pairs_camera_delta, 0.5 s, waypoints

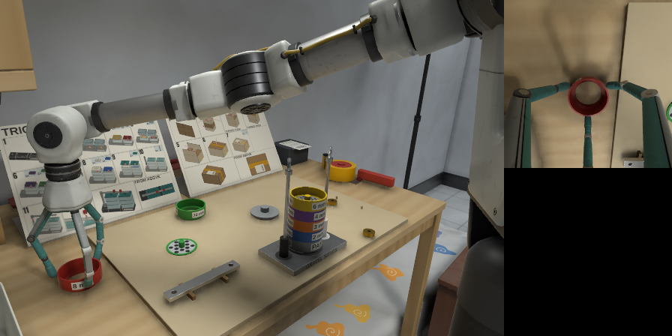R -353 207 747, -2 94 33, 98 -5 20, 85, tips 0 -48 200, 43 24 200, -43 25 200. Base. Camera 1301, 2 -94 -33

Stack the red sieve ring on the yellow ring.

position x=+0 y=+2 z=+1 rotation rx=+0.1 ry=-0.1 rz=+0.1 grip=-9 thumb thumb_x=+0 thumb_y=+4 thumb_z=+1 index index_x=-4 index_y=-2 index_z=+0 middle middle_x=+4 middle_y=-2 middle_z=+0 | base forward=+0 left=+0 turn_left=+0.0
